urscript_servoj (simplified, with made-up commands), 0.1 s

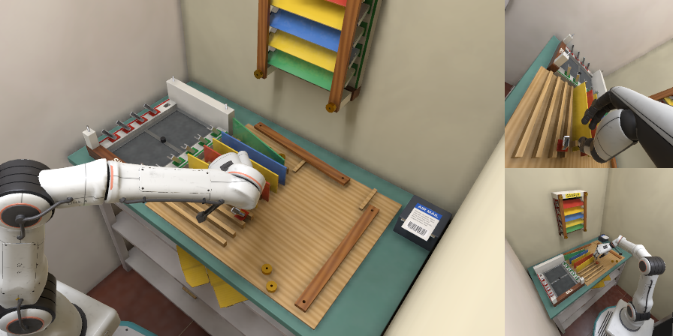R joints 48 12 98 28 84 -149, 552 -281 139, 34 -8 -94, 59 79 15, 27, tips 21 42 176, 34 91 178, 9 91 178, -14 57 94, -30 55 85. Torso joints 347. Base. Camera -129 -638 1034, 64 28 -72, 42 -91 2
servoj([0.8375, 0.2042, 1.7187, 0.4905, 1.4581, -2.6066])
rq_move(204)
set_thumb([0.021, 0.042, 0.176])
set_index([0.034, 0.091, 0.178])
set_middle([0.009, 0.091, 0.178])
set_ring([-0.014, 0.057, 0.094])
set_little([-0.030, 0.055, 0.085])
set_torso([0.347])
set_base([0.000, 0.000, 0.0000])

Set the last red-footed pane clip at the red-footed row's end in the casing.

servoj([0.8528, 0.2248, 1.7205, 0.4817, 1.4411, -2.6204])
set_thumb([0.021, 0.043, 0.176])
set_little([-0.030, 0.055, 0.084])
set_base([0.000, 0.000, -0.0002])
